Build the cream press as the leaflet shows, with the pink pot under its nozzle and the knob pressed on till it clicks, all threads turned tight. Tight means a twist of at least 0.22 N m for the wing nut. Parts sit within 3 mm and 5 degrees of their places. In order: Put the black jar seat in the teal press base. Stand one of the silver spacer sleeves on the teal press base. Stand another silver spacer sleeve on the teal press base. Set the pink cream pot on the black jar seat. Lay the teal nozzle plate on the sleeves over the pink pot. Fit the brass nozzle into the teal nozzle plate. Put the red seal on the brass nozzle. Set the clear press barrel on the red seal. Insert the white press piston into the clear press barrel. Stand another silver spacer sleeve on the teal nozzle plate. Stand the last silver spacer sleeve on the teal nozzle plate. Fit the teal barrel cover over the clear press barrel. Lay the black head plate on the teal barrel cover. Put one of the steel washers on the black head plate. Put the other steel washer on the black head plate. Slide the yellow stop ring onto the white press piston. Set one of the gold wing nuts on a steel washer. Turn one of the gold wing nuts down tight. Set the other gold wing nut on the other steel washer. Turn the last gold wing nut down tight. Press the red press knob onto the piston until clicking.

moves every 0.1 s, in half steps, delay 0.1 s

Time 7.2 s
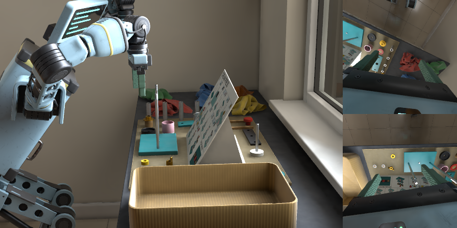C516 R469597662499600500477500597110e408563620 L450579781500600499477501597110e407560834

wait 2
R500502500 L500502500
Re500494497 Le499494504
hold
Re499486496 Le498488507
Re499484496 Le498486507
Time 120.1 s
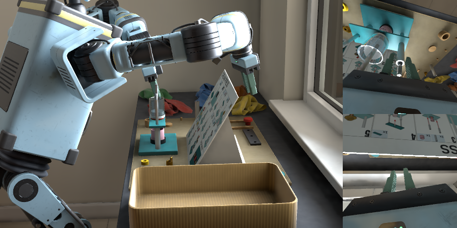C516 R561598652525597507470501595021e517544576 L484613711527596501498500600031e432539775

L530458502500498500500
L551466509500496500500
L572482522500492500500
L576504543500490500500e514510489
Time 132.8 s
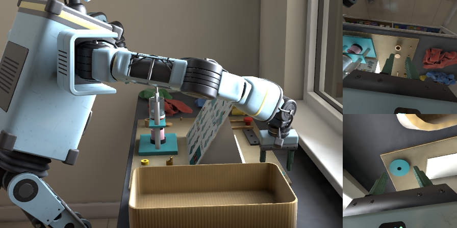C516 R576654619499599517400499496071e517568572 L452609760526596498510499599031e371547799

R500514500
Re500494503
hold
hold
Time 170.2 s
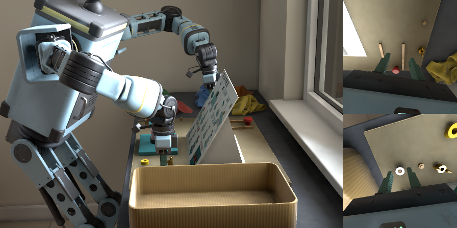C516 R488654619499600500496500600039e440561572 L542635759518598498522498598052e495552822

R499512501
hold
hold
R500500500500500500477
hold
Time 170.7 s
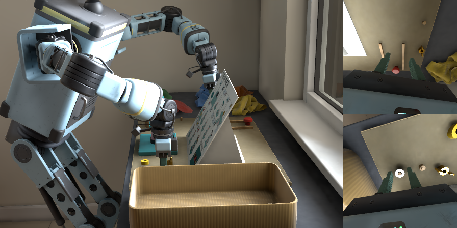C516 R488655619499600500496500600039e440562573 L542635759518598498522498598052e495552822

hold
hold
hold
hold
R501488501
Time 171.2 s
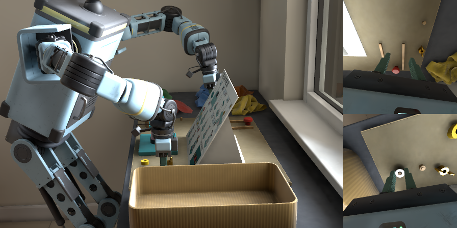C516 R488655619499600500496500600024e440562573 L542635759518598498522498598052e495552822

R500474506
R498454516
R498438530
R497428545e513466507
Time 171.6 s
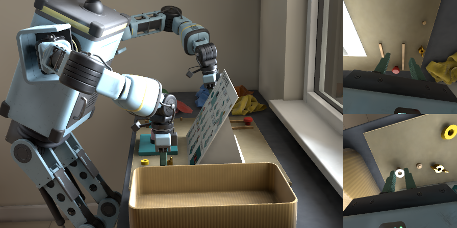C516 R488648622499600500496500600024e439559572 L542635759518598498522498598052e495552822

R494426559e521464513
R492424566e528462517
R493424568
R493426568
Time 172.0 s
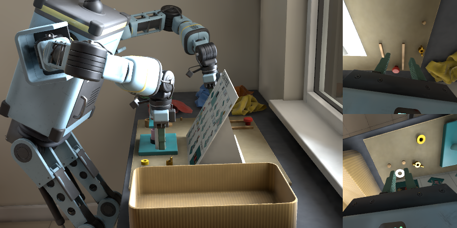C516 R486632634499600499496501600024e445551576 L542635759518598498522498598052e495552822

R495422569
R492426569
R493426568e533450534
R493426568
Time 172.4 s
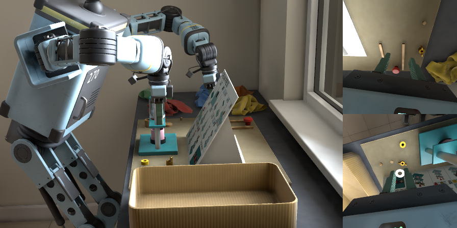C516 R485616649499600499496501600024e452542583 L542635759518598498522498598052e495552822

R492426569
R492436575
R492450578
R492474575e540470559
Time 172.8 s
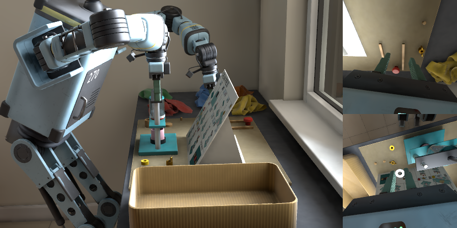C516 R483601664499600499496501600024e460533594 L542635759518598498522498598052e495552822

R493496565
R497508542
R498512521
hold
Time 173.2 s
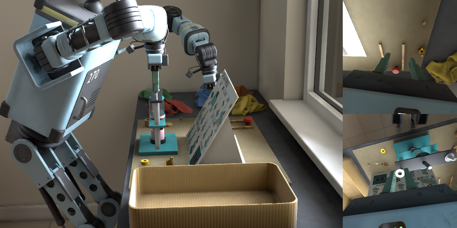C516 R482600676499600499496501600024e466531602 L542635759518598498522498598052e495552822

hold
hold
hold
R500504500
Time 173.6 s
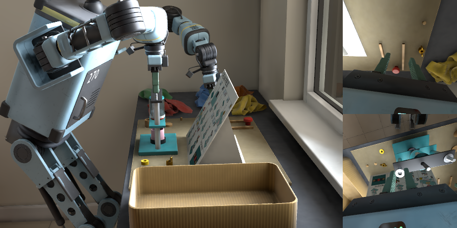C516 R482601676499600499496501600024e466531602 L542635759518598498522498598052e495552822

R499508499
R499512499
R500512500
R499516501
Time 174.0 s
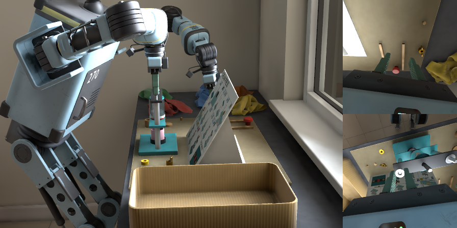C516 R481603676499600499496501600024e467532602 L542635759518598498522498598052e495552822

R499520501
R500522500
R501520499
R500516500
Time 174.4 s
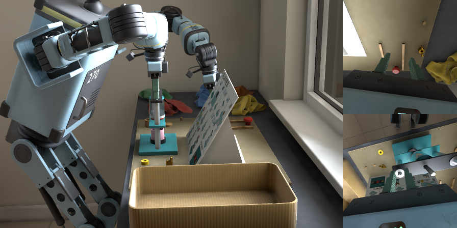C516 R481607676499600499496501600024e468534602 L542635759518598498522498598052e495552822

R500510500
hold
hold
R500500500500500500500
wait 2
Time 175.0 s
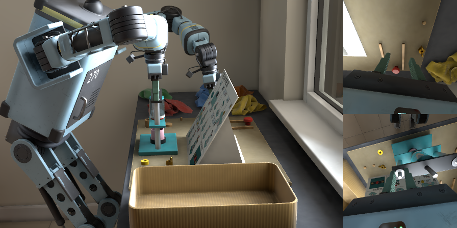C516 R481608676499600499496501600024e468535602 L542635759518598498522498598052e495552822

hold
R500500500500500500512
hold
hold
hold
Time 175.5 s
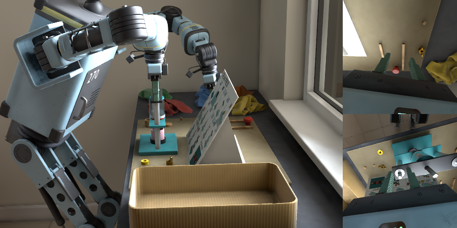C516 R481608676499600499496501600036e468535602 L542635759518598498522498598052e495552822

R499498499
R490490496
R476480490
R454472478
R441478465
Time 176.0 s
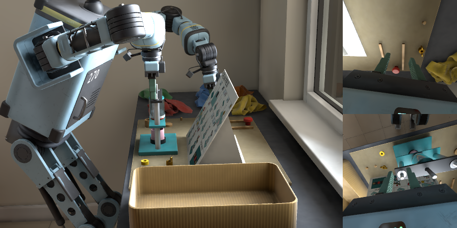C516 R476604673499600499496501600036e465533599 L542635759518598498522498598052e495552822

R440504455
R455540451501500501503
R479574453e478546460
R499594459e490552473
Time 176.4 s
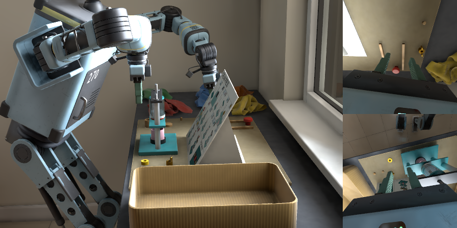C516 R467611664499600500496500600039e458538589 L542635759518598498522498598052e495552822

R509602463
R513604462
R513606462
R510600465
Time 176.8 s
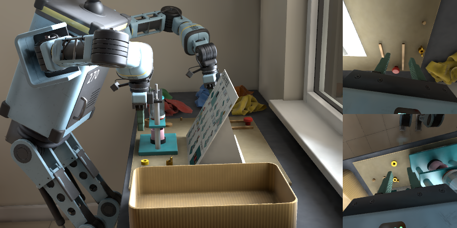C516 R469634656499600500496499600039e456552584 L542635759518598498522498598052e495552822

R510590470e497548497
R507572479499500499500
R506548489
R501526496
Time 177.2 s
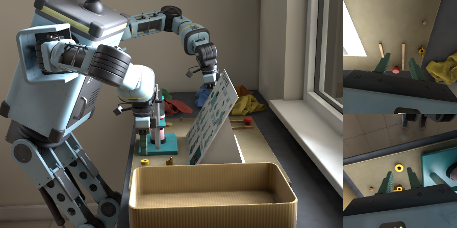C516 R471649651499600500496500600039e456560583 L542635759518598498522498598052e495552822

R501510499
hold
hold
R500504500
R499512501499500501500
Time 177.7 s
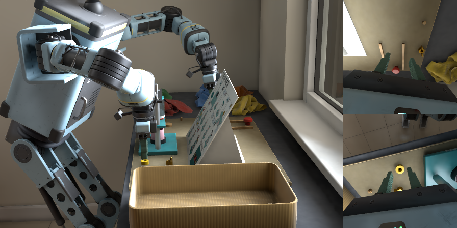C516 R471651651499600500496500600039e456562583 L542635759518598498522498598052e495552822

R499522501
R500528500
R500524500
R500516500
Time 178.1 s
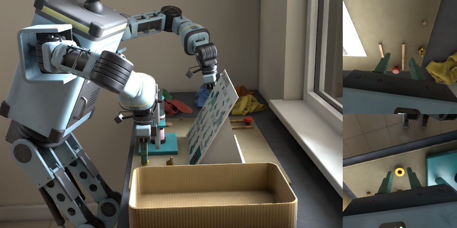C516 R471656651498600499496500600039e457565584 L542635759518598498522498598052e495552822

hold
R500502500
hold
R500500500500500500478
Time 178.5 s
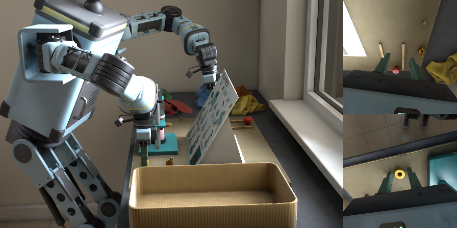C516 R471657651499600500496500600039e457566584 L542635759518598498522498598052e495552822

hold
hold
hold
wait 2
R500488500500500500490
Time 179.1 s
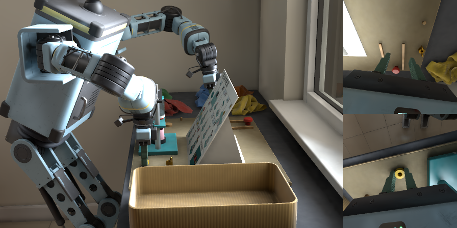C516 R471657651499600500496500600025e457566584 L542635759518598498522498598052e495552822

R500472503
R501448504e497466497
R501428510e499454499
R504410513e497444500
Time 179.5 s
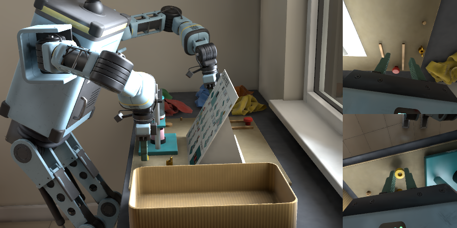C516 R471649652499600500496500600025e457559584 L542635759518598498522498598052e495552822

R504402516e497438503
R505398517e496438504
R504400518e496440507
R505400523e497440511 Le500502500
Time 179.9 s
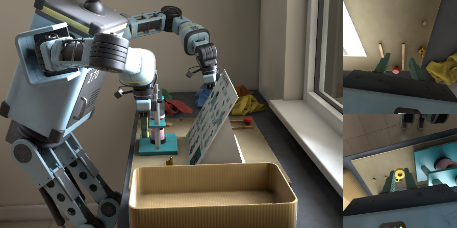C516 R472628655499600499496501600025e456546584 L542635759518598498522498598052e495552822

R507402530e504444521
R511410543e517448534
R515420555e526448544
R519432571e537452558
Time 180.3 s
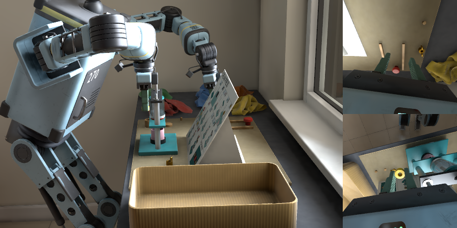C516 R474608663499600499496501600025e458534591 L542635759518598498522498598052e495552822

R522446582e546460573
R523460592e551470584
R524468594e547474585
R520480584
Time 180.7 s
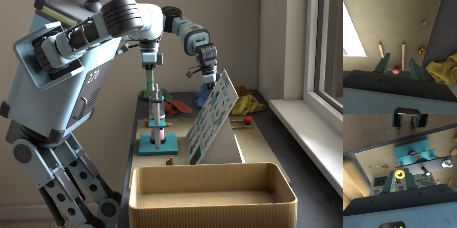C516 R478597681498600498496502600025e468526609 L542635759518598498522498598052e495552822

R516492568
R512502544
R507506521
R501506507
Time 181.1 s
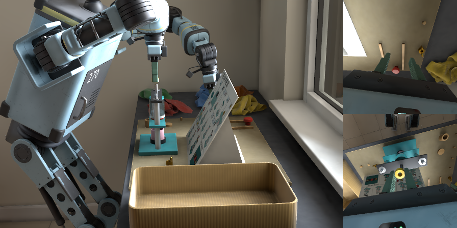C516 R481595693499600498496501600025e473526619 L542635759518598498522498598052e495552822

hold
hold
hold
R501504499
R501508499501500501500
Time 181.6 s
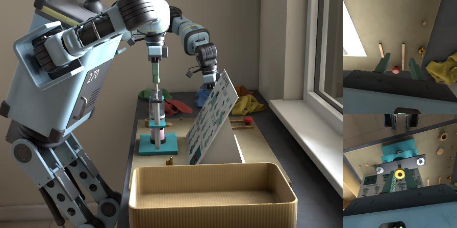C516 R481596694499600499496501600025e473526619 L542635759518598498522498598052e495552822

R501510499
R501512499
R500512500
R500508500
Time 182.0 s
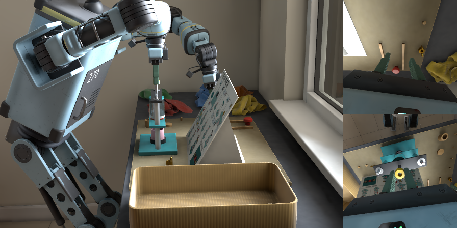C516 R481598693498600499496500600025e474528618 L542635759518598498522498598052e495552822

hold
hold
hold
R500514500
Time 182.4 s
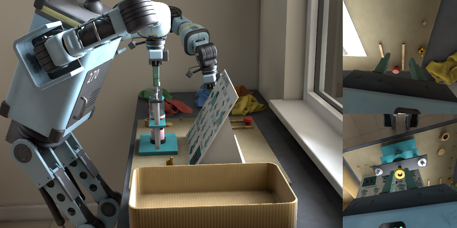C516 R481599694498600499496501600025e474528618 L542635759518598498522498598052e495552822

R500530500
R500540500
R500538500
R500526500e504506504
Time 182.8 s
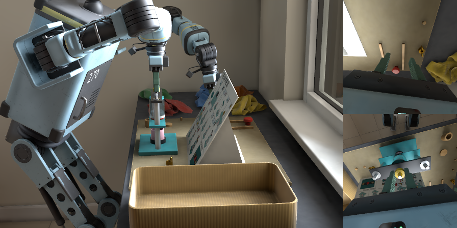C516 R481606694498600499496501600025e476532619 L542635759518598498522498598052e495552822

R500514500
R500506500
hold
hold
R500500500
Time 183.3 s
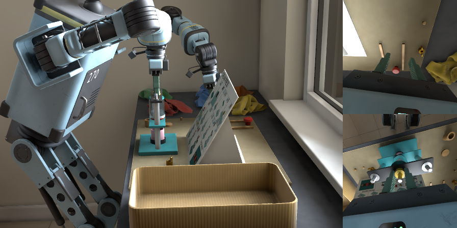C516 R481607693498600499496501600025e476532619 L542635759518598498522498598052e495552822

hold
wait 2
R500500500500500500512
hold
hold
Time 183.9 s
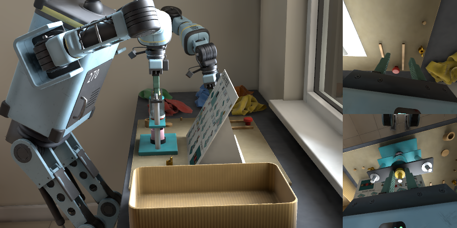C516 R481607694498600499496500600037e476532619 L542635759518598498522498598052e495552822

hold
R500496500
R500488500
R501470499500496500500
R500446494500488500500
